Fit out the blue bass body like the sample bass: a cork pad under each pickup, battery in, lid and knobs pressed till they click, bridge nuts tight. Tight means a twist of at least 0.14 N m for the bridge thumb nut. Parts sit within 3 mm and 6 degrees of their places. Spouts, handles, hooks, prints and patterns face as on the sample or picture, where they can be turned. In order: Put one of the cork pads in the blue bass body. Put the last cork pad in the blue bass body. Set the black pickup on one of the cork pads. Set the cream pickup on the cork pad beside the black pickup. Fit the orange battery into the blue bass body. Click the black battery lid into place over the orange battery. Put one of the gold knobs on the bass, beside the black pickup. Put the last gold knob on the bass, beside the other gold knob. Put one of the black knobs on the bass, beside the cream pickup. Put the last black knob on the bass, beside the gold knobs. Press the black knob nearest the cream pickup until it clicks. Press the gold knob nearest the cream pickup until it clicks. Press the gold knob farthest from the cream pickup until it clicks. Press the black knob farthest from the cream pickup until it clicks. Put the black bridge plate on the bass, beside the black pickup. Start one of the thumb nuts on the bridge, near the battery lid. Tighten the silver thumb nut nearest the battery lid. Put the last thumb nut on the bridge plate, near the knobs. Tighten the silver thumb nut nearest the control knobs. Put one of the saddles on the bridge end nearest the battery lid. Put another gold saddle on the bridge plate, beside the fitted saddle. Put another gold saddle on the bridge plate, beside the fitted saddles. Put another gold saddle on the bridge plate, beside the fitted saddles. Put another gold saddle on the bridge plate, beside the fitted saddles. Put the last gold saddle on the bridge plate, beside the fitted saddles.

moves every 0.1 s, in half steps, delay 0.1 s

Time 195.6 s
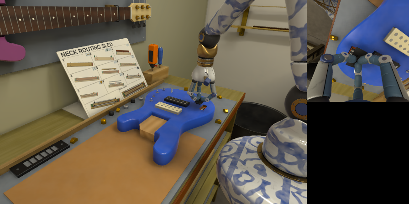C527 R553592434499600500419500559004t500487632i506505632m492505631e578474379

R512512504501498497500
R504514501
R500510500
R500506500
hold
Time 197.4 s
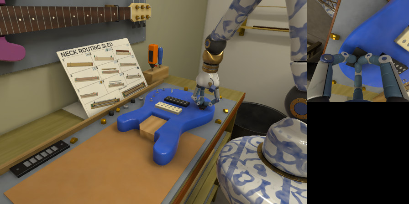C527 R555596434496600504418495557004t500487632i506505632m492505631e578475380

R500508500
R500508500
R500508500
R500508500
R500508500
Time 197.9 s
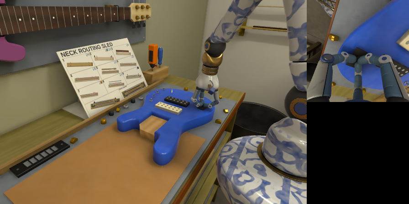C527 R555599434496600504418495557004t500487632i506505632m492505631e578475382

R500508500
R500512500
R500514500
R500516500
R498518501
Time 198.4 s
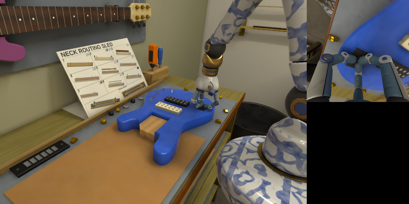C527 R555600434496600504418494557004t500488631i505506631m493506631e577476383

R498522501
R498526501
R499500503
hold
hold
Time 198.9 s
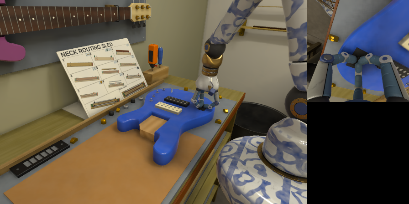C527 R555600434496600504418495557004t500488631i506506631m493506630e577476383

Rt500505498m504496497
hold
hold
R500500500
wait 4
R500502500t500503498i497496497m502497498
R500504500t500499500i503500499m497500500
Rt500495501i509503501m492503502
Rt500494501i510504501m491504502
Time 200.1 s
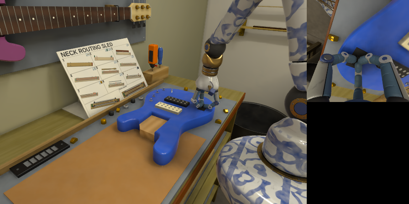C527 R555600434496600504418494557004t500487631i506506632m493506631e577476383

Rt500494502i510504501m491504502
Rt500494503i508503502m496502501
Rt500495503m497501501
Rt500495503i504502502
Rt500495503m500500501
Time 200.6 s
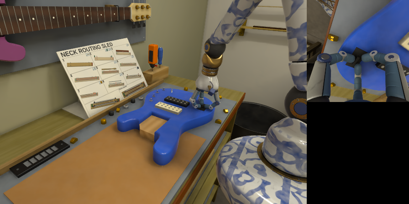C527 R555600434496600504418494557021t500483631i517509632m483509632e577476383

hold
R500500500i503502501
R500494500t500500501i498499500m503499499
R500488500t500504499i494497497m505497496
R502484499t500507497i491495496m507496495
R500470500t500500501i499500500m498501500
R500456500t500497501i502501502
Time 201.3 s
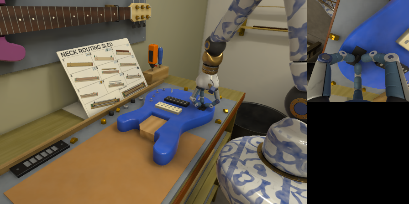C527 R555597434496600504418494557015t500484631i514508630m488507630e578475381

R499452498m495503503
R500458500m498501502
R501472502
hold
hold
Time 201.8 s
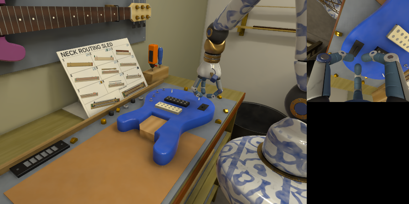C527 R555587434496600504418494557021t500481632i516509632m484509633e582472374

hold
Rt500496504i504502504m496502504
Rt500485511i518510513m483510513
Rt500458517i538522517m462522517
Rt500448512i547527511m453527511
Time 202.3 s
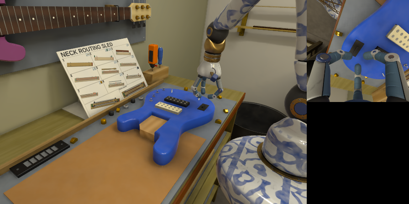C527 R555586434496600504418495557040t500473640i525514641m475514641e582472374

Rt500455503i540523502m460523501
Rt500474497
Rt500488497i510506497
hold
Rt500500499i500500499m501500500
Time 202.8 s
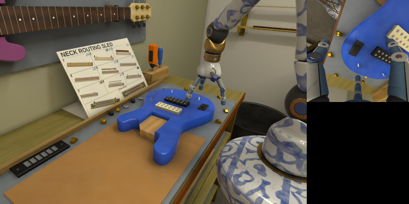C527 R555586434496600504418495557142t500419647i570540647m430540647e582472374

R498500507500502500500t500511500i495497500m506497500
R498500518500506500500t500514500i490494500m511494500
R496500536498514501500t500512500i490494500m510494500
R496500553498524501500t500507500i491495500m509494500
R494500572498538501500t500504500i491495500m509494500
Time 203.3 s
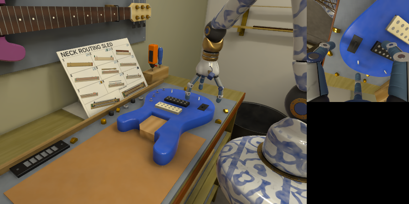C527 R555586440496600504422495563121t500433647i560534647m440535647e580473377

R494500589498548501500t500504500i490495500m510494500
R494502600498556501500t500505500i490495500m510495500
R491502605497564499500t500507500i491495500m510495500
R492500607497568499500t500508500i490494500m510494500
R492502607500568500500t500508500i490494500m510494500
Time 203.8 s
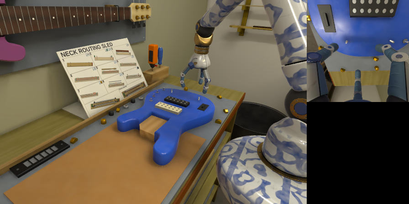C527 R553586465498600501464498593095t500441647i547527647m454527647e572483394

R492506607500566500500t500508500i490494500m510494500
R491508605500564500500t500508500i490494500m510494500
R492518601500558500500t500508500i489494500m511494500
R492528596500552500500t500510500i489494500m511494500
R494538577502542499500t500512500i489494500m511494500
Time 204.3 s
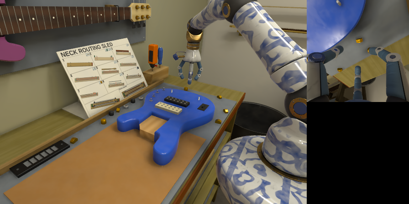C527 R551589493500600499521501598065t500453647i533519647m469518647e565504414

R496544553502528499500t500512500i495497500m505497500
R499538528502516499500t500513500i495497500m505497500
R500530513t500513500i496498500
R499520504t500503499i493496498m507496498
R500518500t500501500i499499500m501499500
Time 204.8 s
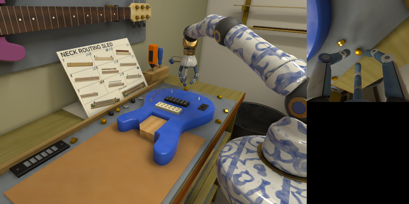C527 R551599504501600499540500592038t500472647i523514647m478513647e565523425

R500514500t500502500i500499500
R500508500t500504500
hold
R500500500
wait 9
R500500500
hold
hold
hold
hold
hold
R502504499
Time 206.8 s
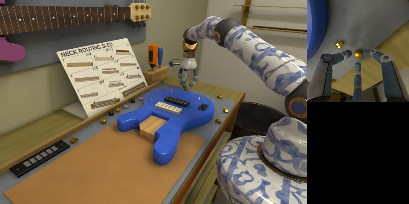C527 R550602504500600500539500592034t500474647i522512647m479512647e565524425

R504510501
R504518501
R503524501501500502500
R500518500
R500510500
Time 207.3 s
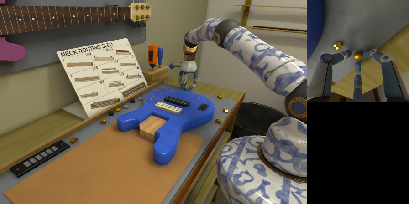C527 R551606504500600500539500592034t500474647i522512647m479512647e565525426

hold
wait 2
Rt500505500i495498500m505497500
Rt500511500
Ri495498500m505497500
Rt500505500i495497500m505497500
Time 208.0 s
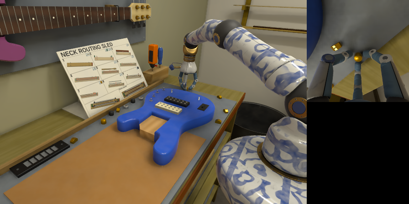C527 R551606504500600500539500592027t500479647i519511647m481511647e565526426

Rt500502500i495497500m504498500
Rt500503499i496498498m504498498
Rt500506498i493496496m508496496
Rt500509495i489494493m512494493
R502496499m511494494
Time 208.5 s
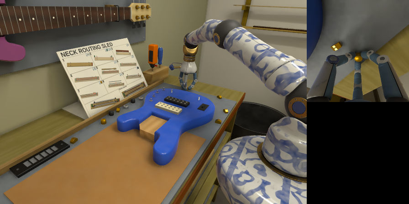C527 R551606504500600500539500592018t500485647i516509647m485508647e565526426

R502492499t500508496i490494495
R500484500
R497476499t500507497
R494464494
R487448488
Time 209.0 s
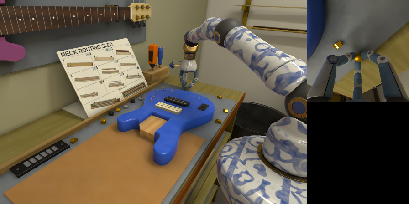C527 R551604504500600500539500592015t500486646i515508646m486508646e565524425

R473438472
R450438450
R430448430
R421466418
R416482413
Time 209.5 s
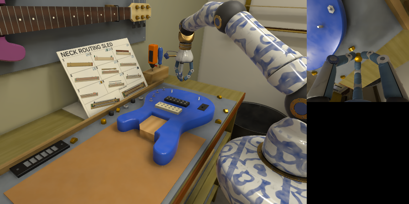C527 R543590496499600501539500592015t500486646i515508646m486508646e560510416

R416494413
R416498415
R419498417
R427498426
R440500439
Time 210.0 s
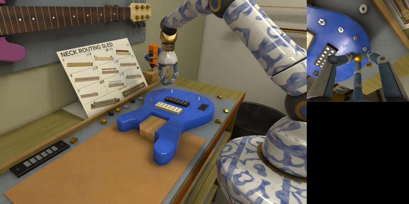C527 R518587470500600500539500592015t500486646i515508646m486508646e550499400

R457500456
R472500470
R484502485
R494510494
R499512498
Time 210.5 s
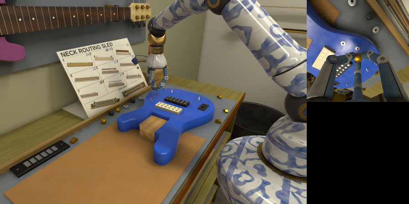C527 R507587459500600500539500592015t500486646i515508646m486508646e546497393

R500510500
hold
hold
R502500499
hold
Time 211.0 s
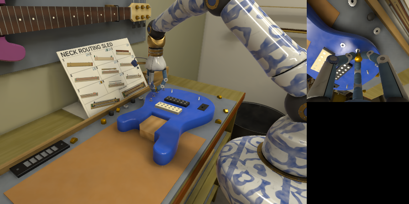C527 R506589459500600500539500592015t500486646i515508646m486508646e545498394

Ri491495496m511495495
hold
hold
R500500500
R497504499
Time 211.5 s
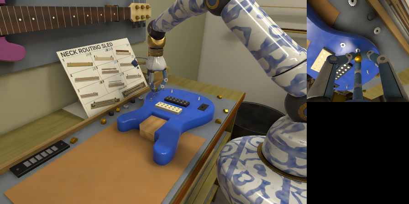C527 R506589459500600500539500592016t500486646i515508646m486508646e545498394

R495504498
R495504498
R497506499
R499506498
R500506500
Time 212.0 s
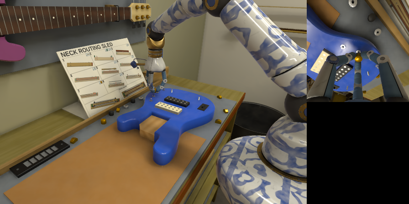C527 R506590459500600500539500592016t500486646i515508646m486508646e545498394

R500506500
R500508500
R500506500
R500506500
R500506500
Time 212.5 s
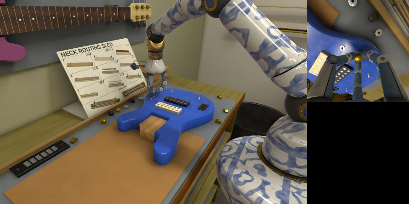C527 R505592458500600500539500592016t500486646i515508646m486508646e544499394

R500506500
R500506500
R500506500
R500506500
R500506500
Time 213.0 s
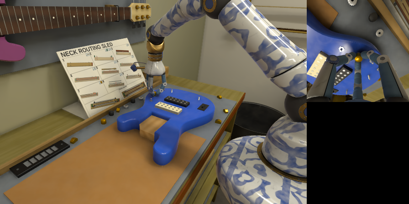C527 R505594459500600500539500592016t500486646i515508646m486508646e544500394

R500504500
R500506500
R500510500
R500500500
hold
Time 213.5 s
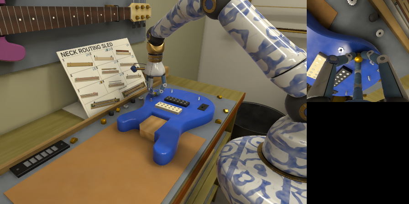C527 R505595459500600500539500592015t500486646i515508646m486508646e544500395

hold
hold
Rt500508496i490496495m510495495
hold
Rt500506497i492497496m508496496
Rt500502499i497498499m503498499
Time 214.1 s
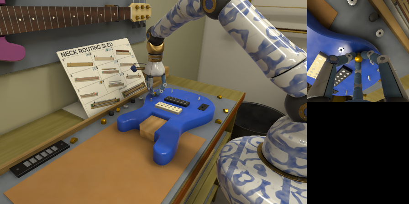C527 R505595459500600500539500592015t500486646i515509646m486508646e544500395

Rt500499500i501500500m499500500
R502500499t500498500i501500500m499501500
Rt500498500i502501500m499501500
R500500500t500498500i502501500m498501500
Rt500494500i504502500m496502500
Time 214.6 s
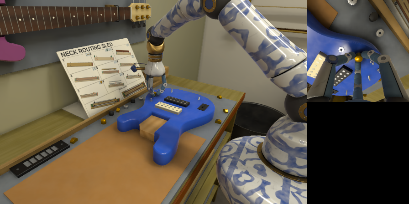C527 R506595458500600500539500592019t500485646i516510646m484509647e544500394

Rt500493500i505503500m495503500
Rt500494501i503502500
hold
hold
Rt500499500
R500498500
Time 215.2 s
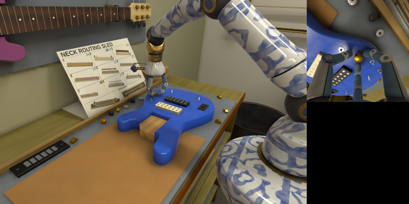C527 R505595459500600500539500592032t500477647i521512646m479512647e544500394

R500494500
R500490500
R499482498
R497476497
R484474486
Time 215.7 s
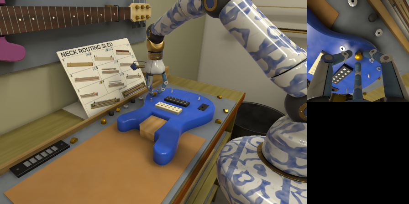C527 R505592458500600500539500592032t500476646i521512646m479512647e544499394

R466476472500498500500
R445486454500486500500
R430494442500472500500
R421498435500454500500
R417500430500442500500
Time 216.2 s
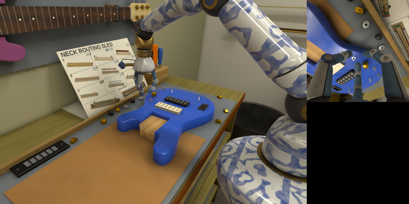C527 R492588447500600500525500597032t500476646i521512646m479512647e541498389

R417502430498432501500
R417500430498426501500
R417500430500426500500
R417500430500426500500
R421508433500432500500
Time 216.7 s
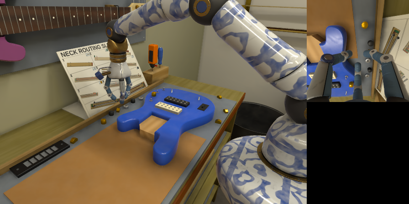C527 R469588428500600500460500592032t500476646i521512646m479512647e534502384

R430516440500442500500
R451532458498456501500
R475546477498470501500
R491542493501486502500
R497530497
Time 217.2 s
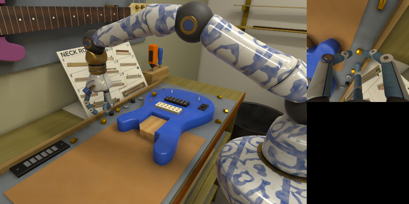C527 R455596417501600500425501566032t500476646i521512646m479512647e525513382

R500522500
R501518502
R501512502
R502506499
R502502499
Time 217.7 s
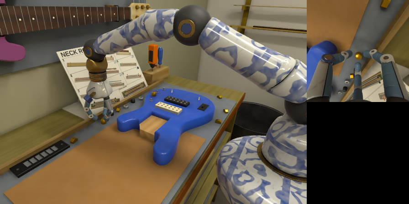C527 R455601417500600500425500566032t500476646i521512646m479512647e524515382

R500500500
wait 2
R501502508
R501506515
R501518515
R502528510
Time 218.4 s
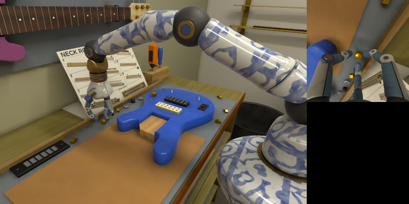C527 R455602419500600500425500566032t500476646i521512646m479512647e524516383

R501524504
R501512502
R500504500
hold
hold
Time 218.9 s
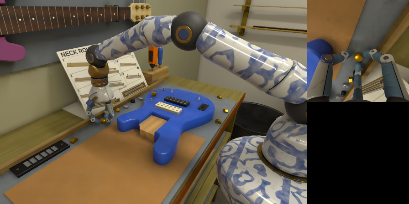C527 R455606420500600500425500566032t500476646i521512646m479512647e524518384

hold
Rt500505500i496497500m504497500
Ri492495500
Ri496498500m504497500
Rt500505500i496498500m505498500
Rt500505500i497498500m505498500
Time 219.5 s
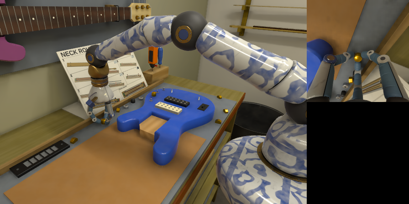C527 R455606420500600500425500566022t500481646i516509646m483510647e523518384

Rt500502499i497498499m503499499
Rt500504498i493496497m507496497
Rt500507496i489494494m510494494
R500498500
R500492500
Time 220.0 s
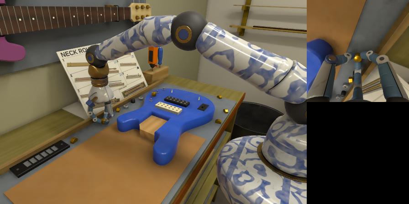C527 R455606420500600500425500566016t500484646i514508646m486508646e524518384

R500484500
R501476502
R504464505
R510446511
R528436526
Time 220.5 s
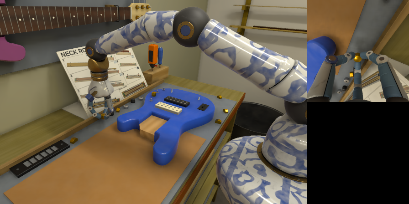C527 R456600421500600500425500566015t500484646i513507646m486508646e525516384

R549436548
R567448567
R580464580
R586480584
R588492585
